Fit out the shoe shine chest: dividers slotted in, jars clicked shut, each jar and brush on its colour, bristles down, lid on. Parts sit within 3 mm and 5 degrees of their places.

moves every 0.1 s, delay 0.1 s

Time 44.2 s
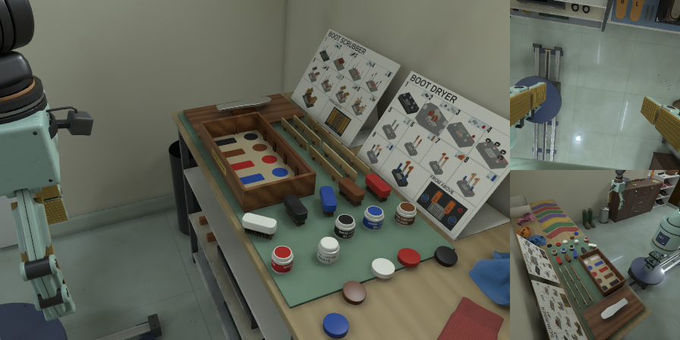C535 R434612355500600500539500408176e372435394

hold
B503500500
B512500500
B524500500
B535500500
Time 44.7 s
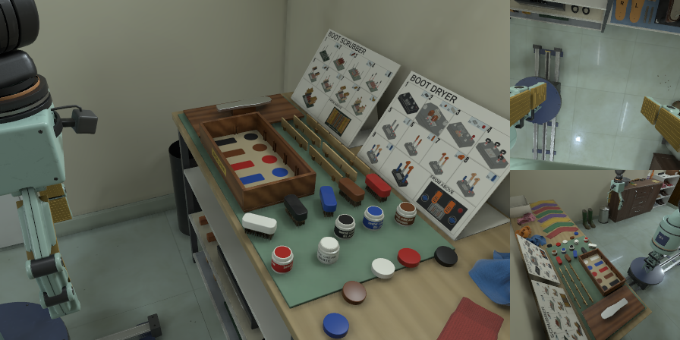C535 R438612357501600500539500408176e376435396

B544500501
B552500501
B557500500
B560500500
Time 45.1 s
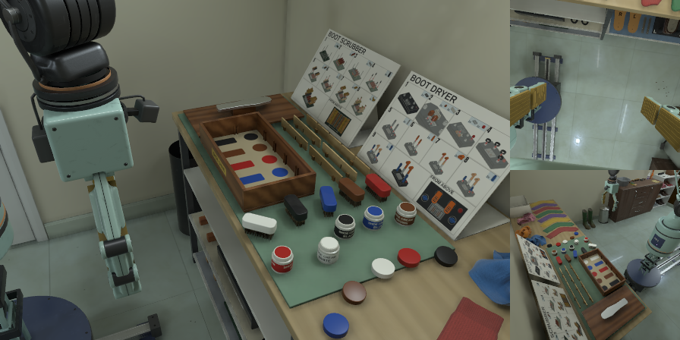C535 R459612366500600500539500408176e396435404

B561500501
B559500501
B555500500
B548500500
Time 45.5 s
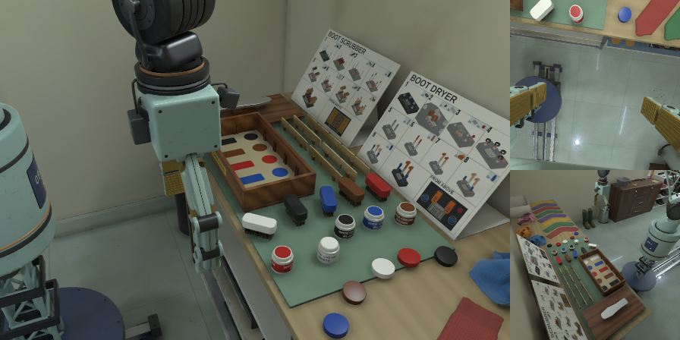C535 R482612376500600500539500408176e420435414

B540500500
B530500501
B518500500
B507500500
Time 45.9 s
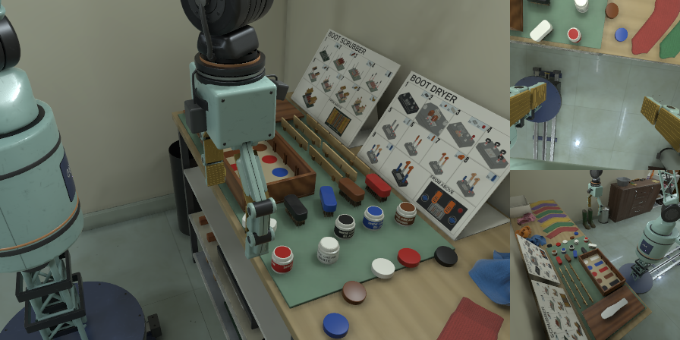C535 R496612382499600500539500408176e433435420

hold
hold
hold
hold
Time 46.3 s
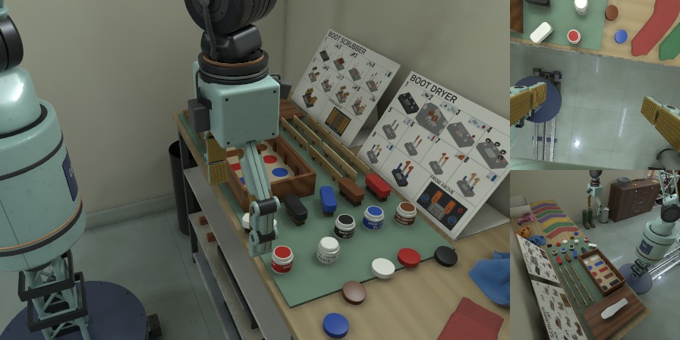C535 R495612381500600500539500408176e433435420

R504500510500498500460
R509500521500495500460
R515500535500491500460
R519500544500489500460
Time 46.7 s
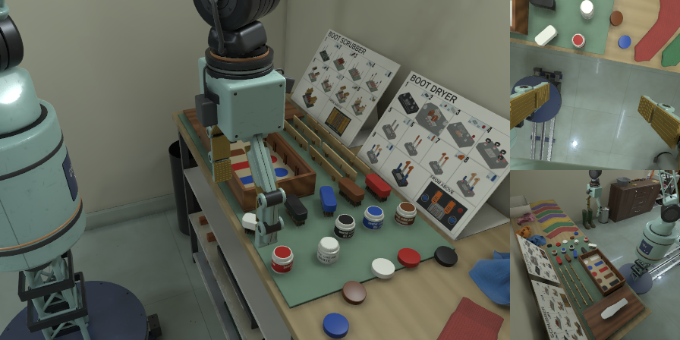C535 R499612390500600500546500411153e435434425

R522500550500488500460
R522500550501487500460
R522500549501487500460
R522500550502488499460
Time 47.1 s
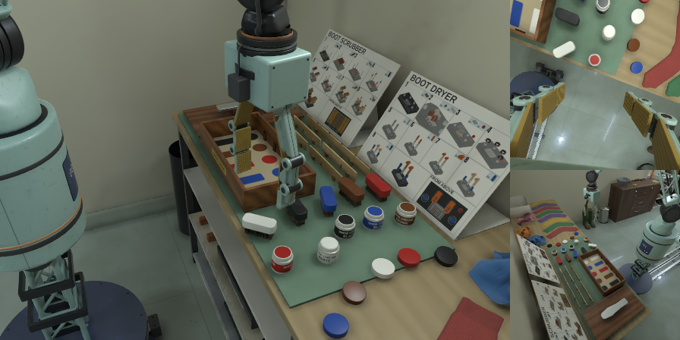C535 R508612412499600498562499422104e441434437

R522500551502488499460
R521501550502488499460
R522502550502488500460
R522502550502488500463
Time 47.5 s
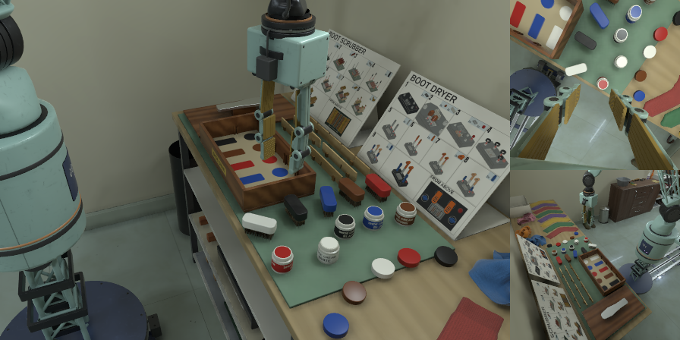C535 R518612434499600498575500434047e446436450

R522502550502487499500
R521502550502487499500
R522503550502488499500
R523505550502488499500
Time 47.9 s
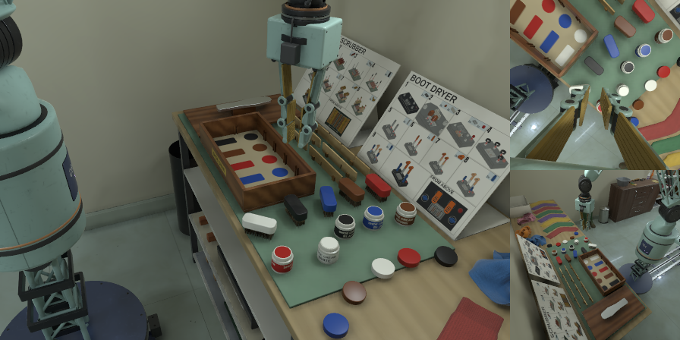C535 R527613456499600498587500450024e452439462

R522505550502488499500
R522505550502488499500
R522506550502487499500
R522507550502487499500
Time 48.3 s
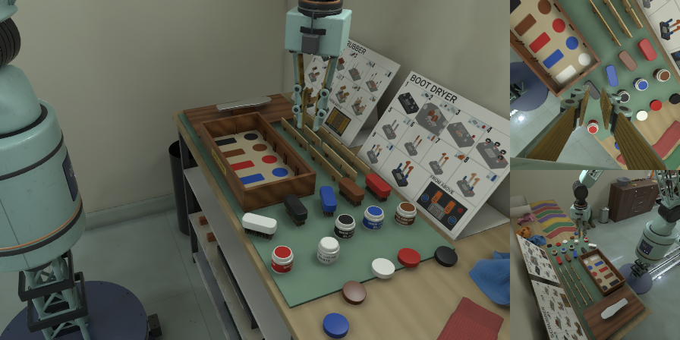C535 R536616478499600498594500467024e458443474

R522507550502488499500
R522509550502488499500
R522510549502488499500
R522511548502488499500
